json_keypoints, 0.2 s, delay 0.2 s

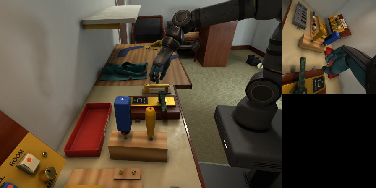R 448 43 204, 13 -3 -99, 57 82 5, 19, tips 13 24 104, 19 55 105, 5 56 105. Base. Camera 413 595 487, 16 -83 -53, -99 -17 -3
{"arm": {"points": [432.3, 46.5, 323.0, 436.5, 27.2, 203.0, 459.0, 59.3, 205.0], "thumb": [12.7, 23.8, 104.2], "index": [19.4, 55.4, 105.2], "middle": [5.4, 55.9, 105.3]}, "base": [0.0, 0.0, 0.000]}

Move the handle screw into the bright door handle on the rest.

{"arm": {"points": [435.8, -30.1, 272.4, 420.7, -45.2, 152.4, 452.5, -16.4, 152.5], "thumb": [12.3, 21.1, 104.9], "index": [19.5, 56.6, 105.6], "middle": [5.2, 57.1, 105.9]}, "base": [-0.1, -0.1, 0.000]}
